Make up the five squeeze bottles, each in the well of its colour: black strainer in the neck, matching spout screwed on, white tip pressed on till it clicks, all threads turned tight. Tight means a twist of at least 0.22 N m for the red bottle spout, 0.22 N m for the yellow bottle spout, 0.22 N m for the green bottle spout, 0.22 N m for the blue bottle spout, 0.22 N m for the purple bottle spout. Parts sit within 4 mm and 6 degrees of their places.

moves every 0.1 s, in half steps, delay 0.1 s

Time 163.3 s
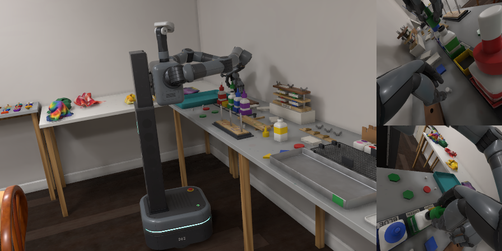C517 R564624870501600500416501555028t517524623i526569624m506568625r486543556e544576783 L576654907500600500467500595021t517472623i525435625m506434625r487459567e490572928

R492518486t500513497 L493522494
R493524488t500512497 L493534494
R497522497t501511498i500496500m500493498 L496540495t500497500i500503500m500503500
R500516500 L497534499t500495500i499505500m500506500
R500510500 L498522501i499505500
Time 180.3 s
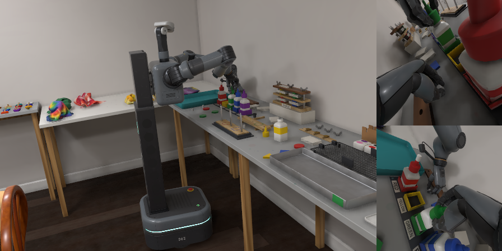C517 R562633868501600500566500575028t516525623i526570624m506568624r487541560e545559761 L574663906500600500467500595004t516464623i524443625m506443625r486458557e491576928

R502500504502618499500
R502500504500622500500e481504602
R502500504500620500500
R501498502499620498500t503513497r500501499
R498500501499590498500t502506499i500496499m500498499e473522577
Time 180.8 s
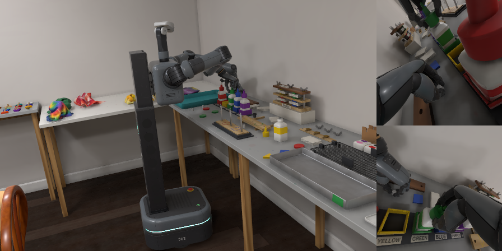C517 R563633869501600501598499478028t516525623i526570625m506568624r487542557e542561783 L574663906500600500467500595004t516464623i524443625m506442625r486458557e491576928

R497500499498542501500t499500500i500500499m500501500r500500501
R499498498498480501500t500499500i500501500r500499501 L499498498
R501500497498424501500t500498500i500502500m500502500e520478441
R498502496500392500500t500498500i500502500m500502500
R496500495500382500500t500497500i500503500m500504500e527482397
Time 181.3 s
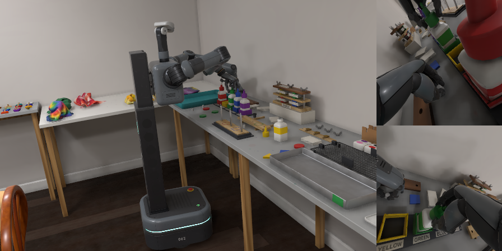C517 R563633869502600500600498495033t516522623i526572625m506570624r487541558e542561782 L574663906500600500467500595004t516464623i524443625m506442625r486458557e491576928

R496500495498378501500t500495500i500504500m500506500r500499503
R497500497498378501500t501496500r500499505e513496405
R499502498501390502500r500499506
R501500497501404502500r500500506e499488452
R502498499501414502500t500499500
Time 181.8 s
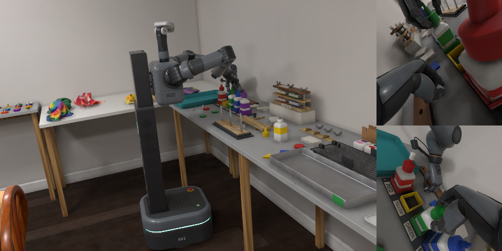C517 R562634868502600499562500578042t517518623i526576624m506576624r487540563e545560763 L574663906500600500467500595004t516464623i524443625m506442625r486458557e491576928

R502496499500422500500r500500503
R502498499500430500500
R503498501500436500500e510538498
R501500502500434500500e520584496
R500500500500424500500e520618506
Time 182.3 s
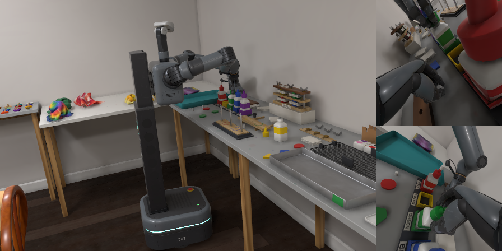C517 R562633868502600499500501600042t517517623i526576624m506576624r487540567e545560760 L574663906500600500467500595004t516464623i524443625m506442625r486458557e491576928

R502500499498414501500e511628530
R504502498498402501500
R504500498498392501500
R501498502500406500500t500505500i500496500m500496500
R498498501499448498500
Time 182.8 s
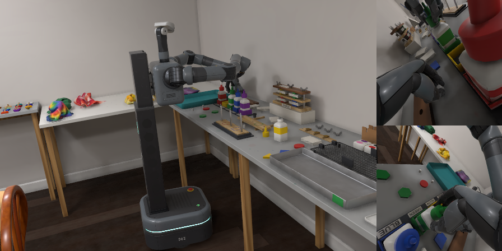C517 R563633868501600501420500560041t517518623i526576625m506576624r487540567e546585777 L574663906500600500467500595004t516464623i524443625m506442625r486458557e491576928

Ri500495500m500496500
R501500497497498499500t500503500i500496500m500496500 Lt501492498i500506498m500506498
Rt500503500i500496500m500496500
Rt500503500i500496500m500496500
Rt500499500i500501500m500501500
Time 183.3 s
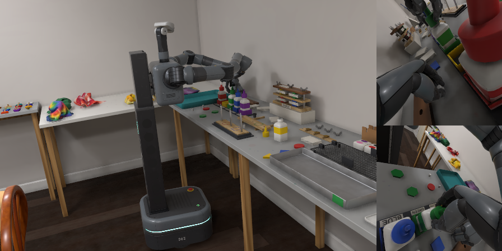C517 R563633868501600500416501554031t517522623i526570625m506570624r487540567e545585780 L574663906500600500467500595005t516464623i524443625m506443625r486458557e491576928

R500500500t501505499i500498499m500498499r500500499
Rt501511498i500495499m500496499r500500497
R500500500502522499500t501515497i499493499m500493498
R500500500502568499500r500500497
R499500498502600499500t501514497i499492498m500492498r500500497e517486394
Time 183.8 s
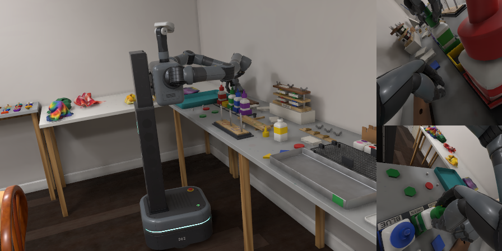C517 R563633868502600499430502571028t516525623i526569625m506570624r487540564e547585773 L574663907500600500467500595005t516465623i524444625m506444625r486458557e491576928

R497500497502602499500t502514497r500500497e510444408 Le502498499
R496500500502594499500r500500497e499392442
R498502501503586501500r500500497e490388467
R500500500503576501500
R497500499502570499500r500501497e486434502
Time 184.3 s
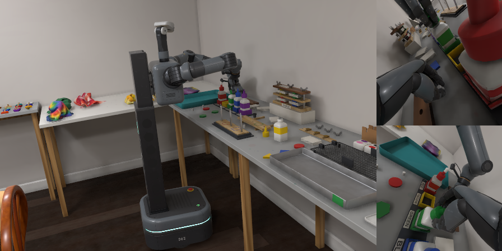C517 R562634868502600499500501600028t516524623i526569624m506569624r487540560e547568759 L574663906500600500467500595005t516465623i524444625m506444625r486458557e491575928

R497500499502570499500
R497500499503576501500
R499500503503584501500
R500500504502594499500t503515497r500502499e500506541
R500500504502608499500
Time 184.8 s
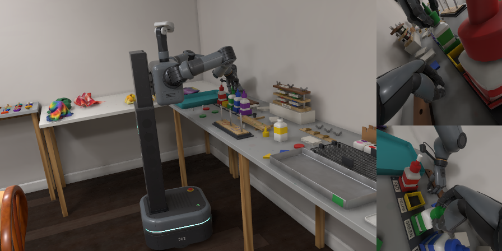C517 R562633868501600500565499576028t516525623i526569624m506569624r487541557e545560761 L574663906500600500467500595005t516465623i524444625m506444625r486458557e491576928

R502500504502618499500e490500587
R502500504500620500500
R502500504500620500500e474510607
R501500502500622500500
R500498500499594498500t502507499i500496500m500496499
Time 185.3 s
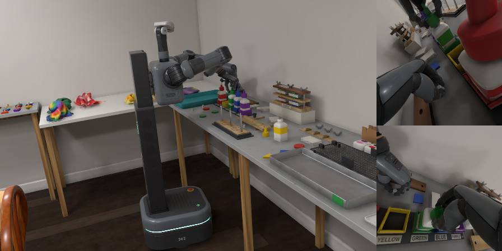C517 R563634869501600501598499480028t516525623i526569624m506569625r486543556e542562782 L574663906500600500467500595005t516465623i524444625m506444625r486458557e491575928

R498498501497546499500t500501500i500500501m500500501
R499498498498486501500t500499500i500501500m500501500
R499500498500430500500t500499500i500502500m500502500e519476444
R500502496500394500500t500498500i500502499m500502499
R498500494498380501500t500498500i500503500m500503500e526480399
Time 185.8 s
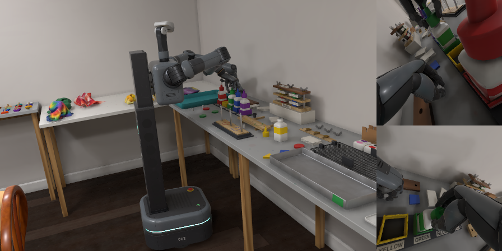C517 R563633869502600500598498482032t516522624i526570625m506571625r486543556e540563788 L574663906500600500467500595005t516465623i524444625m506444625r486458557e491575928

R496502495498380501500t500494500i500505500m500505500r500498504
R497502497499380503500t500495500r500497506e514498402
R499500498501386502500r500498507
R499498498500400500500t501499500i500502500r500499506e498484451
R499500498500412500500r500500505
